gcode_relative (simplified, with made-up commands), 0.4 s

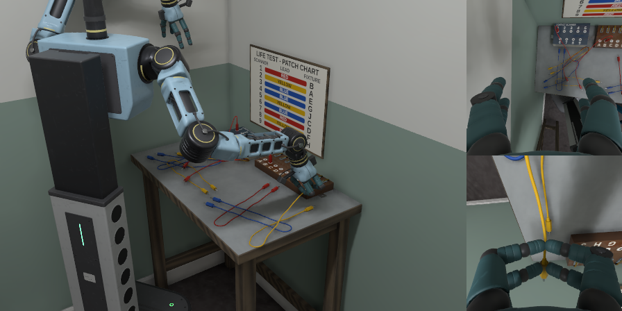R 196 -657 80, 29 -23 -93, 64 77 1, 0, tips 19 -5 109, 19 8 109, -19 10 109, -19 -10 108. L 445 -62 500, 29 2 -96, -51 -84 -17, 112, tips 19 66 131, 19 -66 131, -19 -66 131, -19 66 131. Base. Camera -1132 -926 853, 84 34 -43, 37 -93 -2

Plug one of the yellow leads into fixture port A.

T1 G91 G1 X57.3 Y33.1 Z43.4 A-25.8 B10.0 C19.0 S0.0
T2 G91 G1 X-0.4 Y0.3 Z0.1
